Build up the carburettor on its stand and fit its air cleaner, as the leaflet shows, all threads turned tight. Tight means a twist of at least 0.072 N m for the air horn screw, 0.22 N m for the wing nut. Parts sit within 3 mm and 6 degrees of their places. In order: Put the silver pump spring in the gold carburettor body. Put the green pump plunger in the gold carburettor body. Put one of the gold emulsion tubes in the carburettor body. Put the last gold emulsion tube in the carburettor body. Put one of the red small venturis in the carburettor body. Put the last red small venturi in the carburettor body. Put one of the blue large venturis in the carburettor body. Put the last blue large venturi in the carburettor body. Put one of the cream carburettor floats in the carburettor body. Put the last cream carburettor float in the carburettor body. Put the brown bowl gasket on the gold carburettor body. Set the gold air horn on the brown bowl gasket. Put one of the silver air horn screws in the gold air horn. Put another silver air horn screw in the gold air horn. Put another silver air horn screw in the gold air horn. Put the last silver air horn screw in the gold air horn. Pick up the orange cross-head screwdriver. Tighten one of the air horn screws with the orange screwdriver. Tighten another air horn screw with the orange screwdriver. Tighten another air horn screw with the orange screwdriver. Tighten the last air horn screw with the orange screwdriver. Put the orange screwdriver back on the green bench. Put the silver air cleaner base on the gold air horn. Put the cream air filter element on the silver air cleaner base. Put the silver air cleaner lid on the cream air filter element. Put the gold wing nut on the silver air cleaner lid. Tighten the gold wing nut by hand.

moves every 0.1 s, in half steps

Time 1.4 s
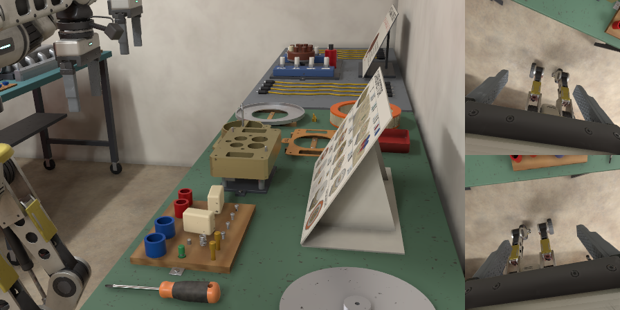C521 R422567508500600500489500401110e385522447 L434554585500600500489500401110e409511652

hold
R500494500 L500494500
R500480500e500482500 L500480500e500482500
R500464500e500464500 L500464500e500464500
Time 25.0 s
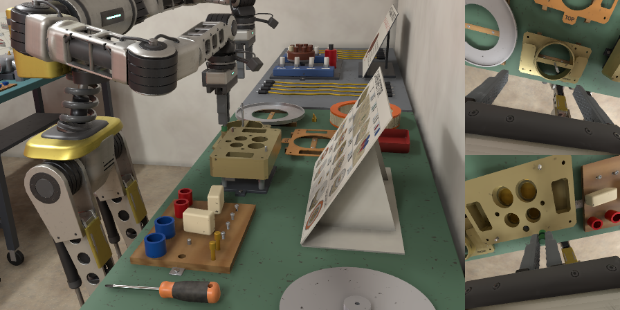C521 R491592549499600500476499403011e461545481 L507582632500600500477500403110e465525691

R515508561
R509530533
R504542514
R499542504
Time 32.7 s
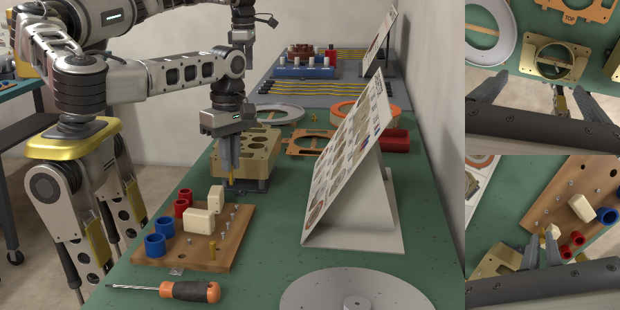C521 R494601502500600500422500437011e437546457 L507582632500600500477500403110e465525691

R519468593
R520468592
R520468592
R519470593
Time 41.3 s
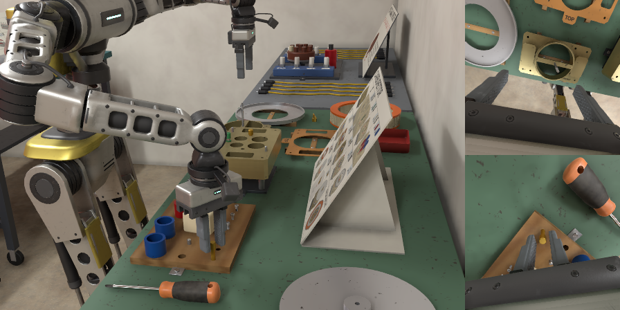C521 R484622456500600500422500437023e416546448 L507582632500600500477500403110e465525691

R500500500499502502495
hold
R500498500500500500495
hold
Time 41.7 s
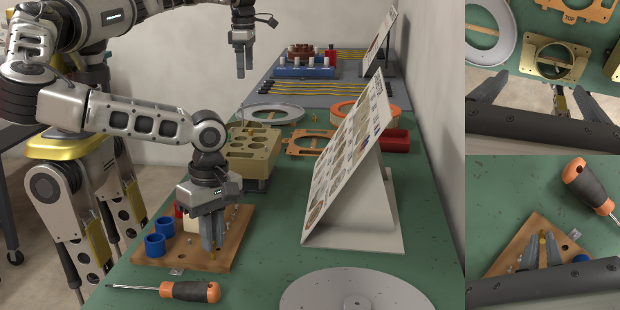C521 R484622456500600500422500438013e416546448 L507582632500600500477500403110e465525691

R501500498501500498496
hold
hold
hold
R500500500499500502497
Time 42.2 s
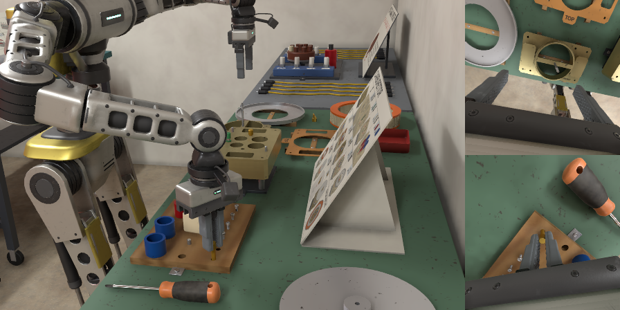C521 R485622456500600500422501438011e416546448 L507582632500600500477500403110e465525691

R500498500
R500486500
R500472503
R504466517
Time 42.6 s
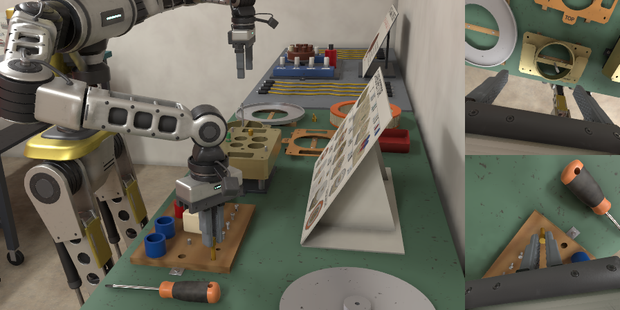C521 R485619456500600500422500438011e415545448 L507582632500600500477500403110e465525691

R506466536
R513468563
R518468585
R521470595
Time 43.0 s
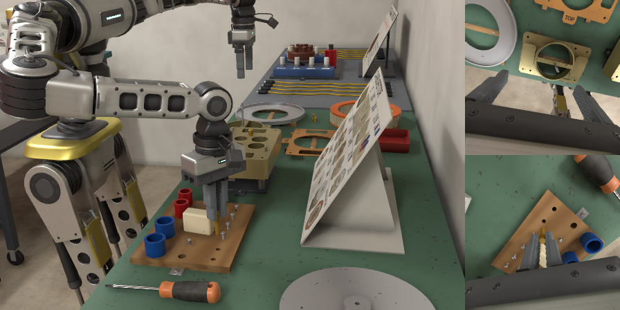C521 R487612469500600500422500438011e419545449 L507582632500600500477500403110e465525691

R521470595e545496514
R521470595
R521470595
R518472595
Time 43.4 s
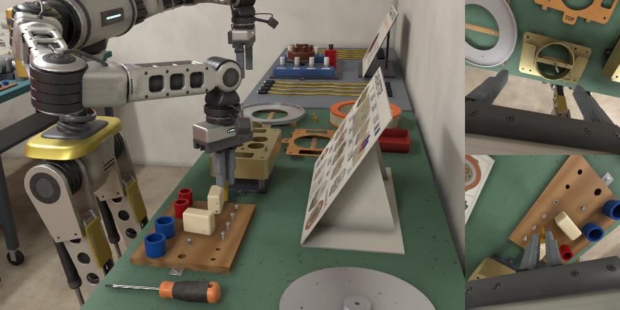C521 R491605490500600500422500438011e430544453 L507582632500600500477500403110e465525691

R519472593
R521470595
R521470595
R521470595
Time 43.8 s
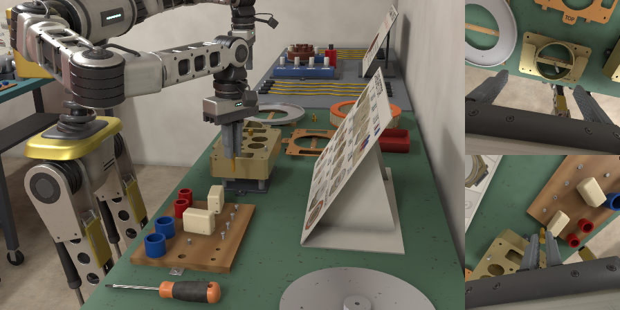C521 R495598511500600500422500438011e444544461 L507582632500600500477500403110e465525691

R519470593
R519470593
R519474593501500498500
R517484581
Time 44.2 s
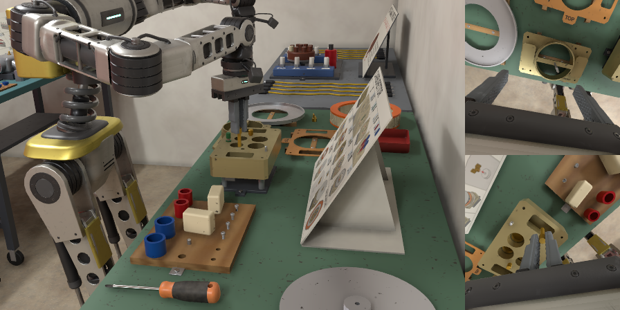C521 R500592532500600500422500438011e457543474 L507582632500600500477500403110e465525691

R513500563
R508522535
R502536510
R500526500
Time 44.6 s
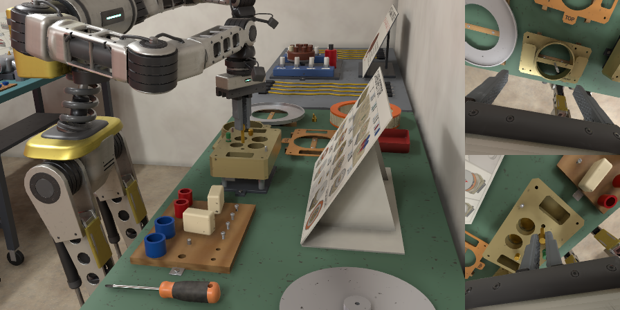C521 R501595541500600500422500438011e461545481 L507582632500600500477500403110e465525691

hold
R500500500
hold
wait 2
R498500499
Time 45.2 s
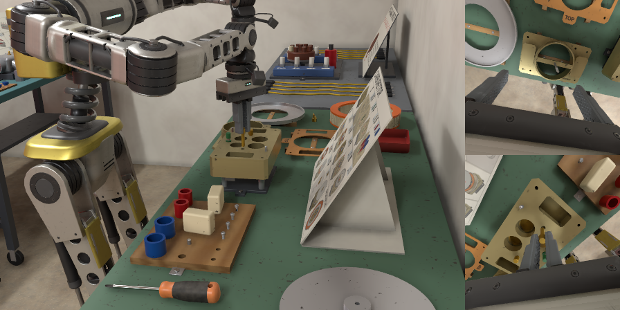C521 R501596541500600500422500438011e461545481 L507582632500600500477500403110e465525691

hold
R498500499
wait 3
R500504500
R500506500
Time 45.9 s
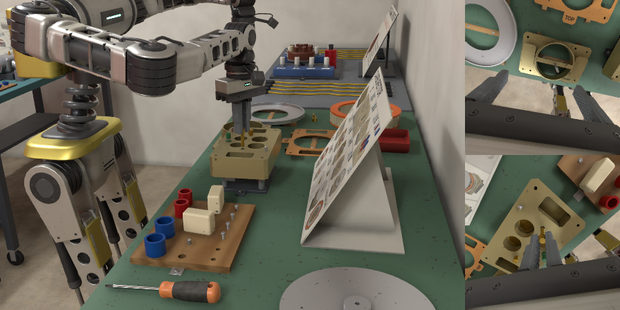C521 R501597541500600500422500438011e461546481 L507582632500600500477500403110e465525691

R500506500
R500506500
R500506500
R500504500
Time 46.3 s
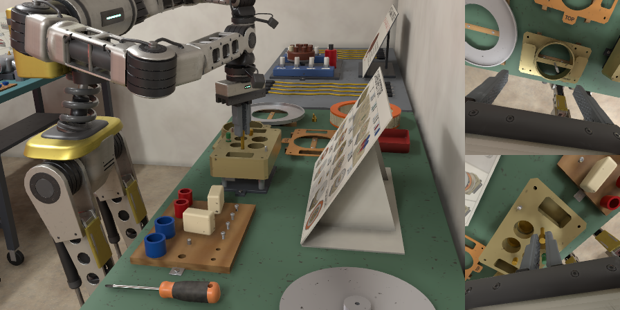C521 R501598541500600500422500438011e461546481 L507582632500600500477500403110e465525691

R500504500
R500506500
R500508500
R500510500
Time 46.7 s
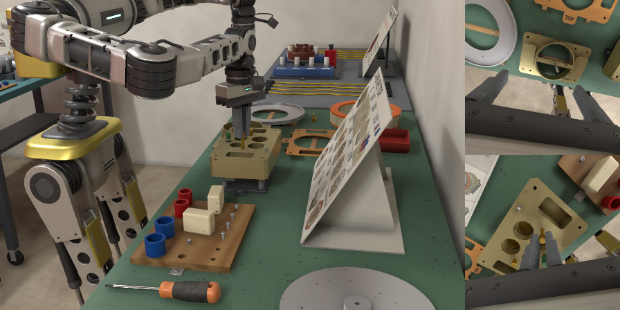C521 R501600541500600500422500438011e460547481 L507582632500600500477500403110e465525691

R500510500
R500510500
R499510502
R499512502
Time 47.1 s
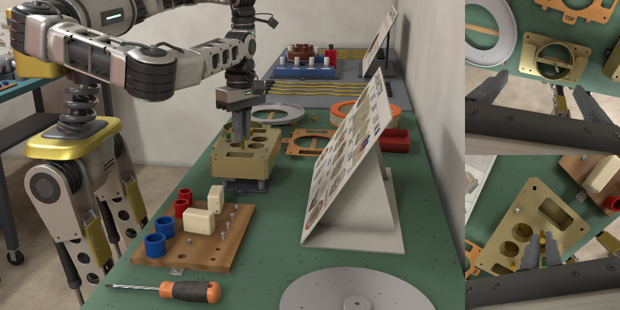C521 R501602541500600500422500438011e460548481 L507582632500600500477500403110e465525691

R500512500
R501512498
R500510500
R500510500
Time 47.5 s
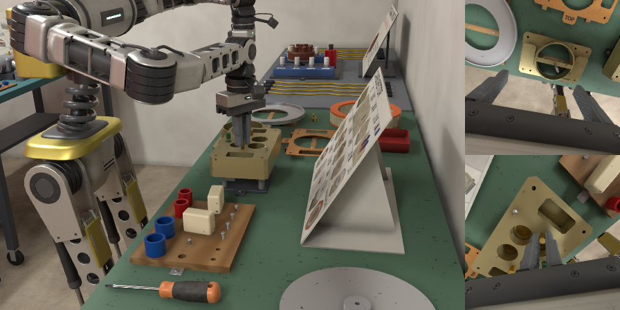C521 R501604541500600500422500438011e460549481 L507582632500600500477500403110e465525691

R500508500
hold
hold
R500500500500500500506
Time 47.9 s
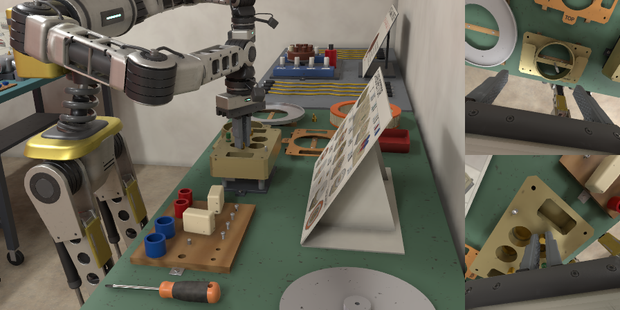C521 R501605541500600500422500438011e460550481 L507582632500600500477500403110e465525691

hold
hold
hold
R500494500
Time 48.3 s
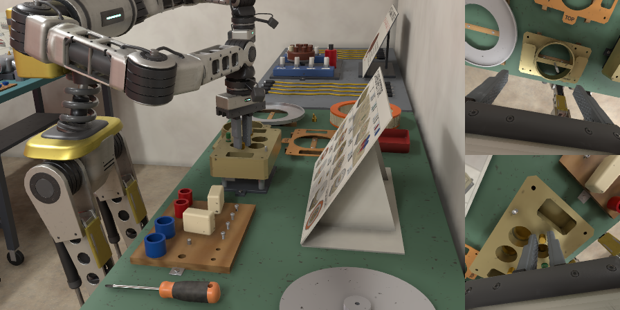C521 R501605541500600500422500438017e460550481 L507582632500600500477500403110e465525691

R498472499
R491454492500500500507
R464470471
R437496448500500500506
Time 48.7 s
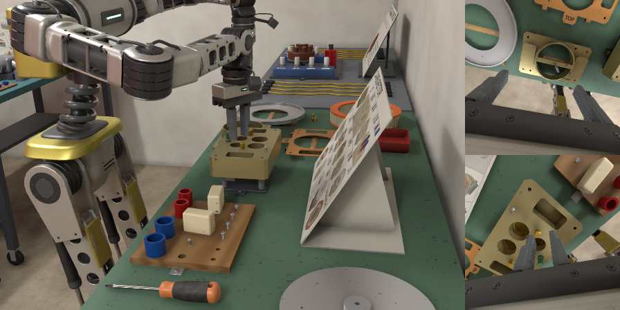C521 R497599538500600500422500438024e458547477 L507582632500600500477500403110e465525691

R424514438
R421522438499500502507
R421524438
R424526438499500502507
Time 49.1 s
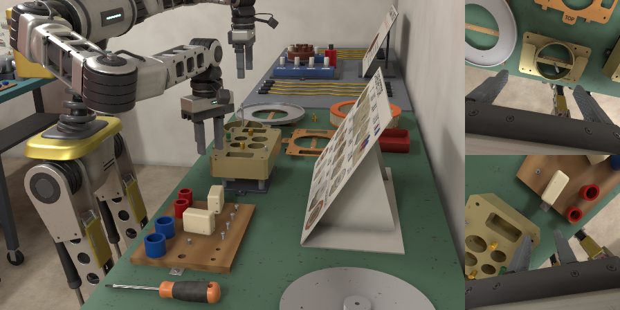C521 R481603524501600500422500438038e443548462 L507582632500600500477500403110e465525691

R427534440
R437542451
R463548472
R489546491
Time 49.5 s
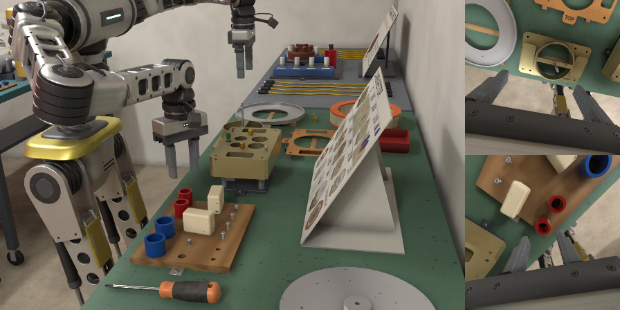C521 R468612514500600500422500438045e428550454 L507582632500600500477500403110e465525691

R501528498
hold
hold
R500502500
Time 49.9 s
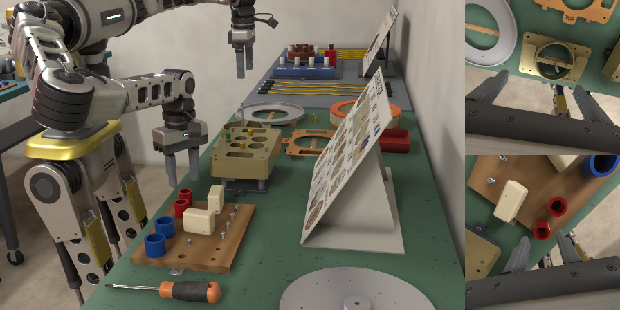C521 R468615513500600499422500438045e428551454 L507582632500600500477500403110e465525691

R502514501
R502528501
R500532503
R499530502501498498500
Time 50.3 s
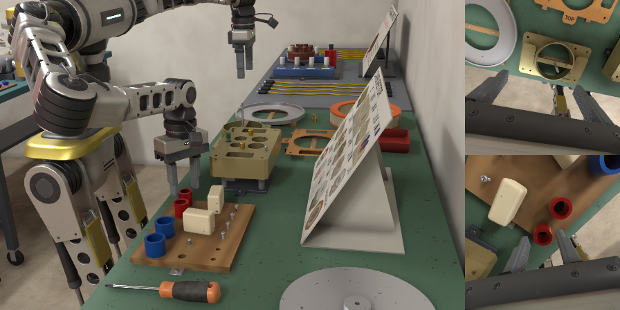C521 R468621514500600500422500437045e428553455 L507582632500600500477500403110e465525691

R500518500
hold
R500500500
R500500500500500500495
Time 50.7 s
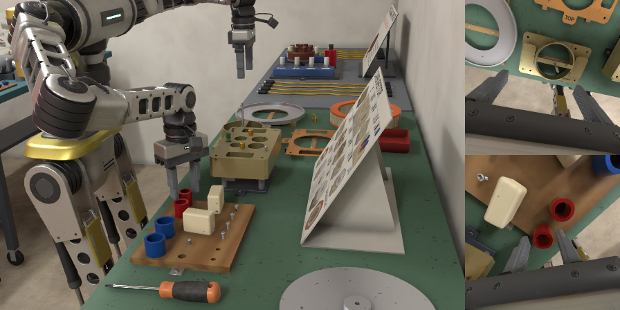C521 R468623514500600500422500437042e428554455 L507582632500600500477500403110e465525691

hold
R500500500500500500495
hold
R500500500500500500495
